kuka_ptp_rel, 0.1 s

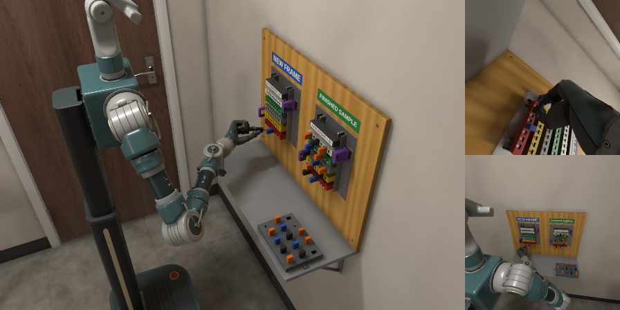R joints 12 35 -52 118 -54 -25 -8, 520 6 1075, 100 -8 6, 8 100 3, 0, tips 16 37 124, 17 58 125, 6 45 63, -10 43 55, -22 42 51. Torso joints 837. Base. Camera 10 -1183 1974, 26 74 -62, 94 -35 -3

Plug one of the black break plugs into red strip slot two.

PTP_REL {A1 -1.84, A2 -1.24, A3 2.71, A4 -0.75, A5 -5.37, A6 3.69, A7 2.99}
GRIP(0.3)
